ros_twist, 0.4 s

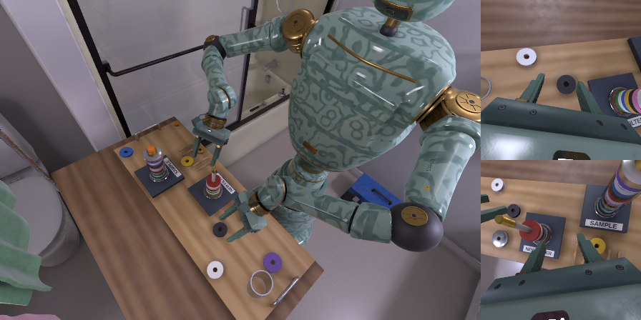R 464 -207 965, 50 20 -84, 37 -93 -1, 62. L 542 15 910, 63 -23 -74, -37 -93 -2, 62. Base. Camera 734 177 1597, -46 -38 -80, -74 67 11

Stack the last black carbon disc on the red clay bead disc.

right_twist: {linear: {x: 0.084, y: -0.213, z: -0.023}, angular: {x: 0.00, y: 0.01, z: -0.34}}
right_gripper: {position: 0.062}
left_twist: {linear: {x: 0.016, y: -0.051, z: -0.041}, angular: {x: 0.01, y: 0.00, z: -0.28}}
left_gripper: {position: 0.062}
cmd_vel: {linear: {x: 0.000, y: 0.000}, angular: {z: 0.000}}
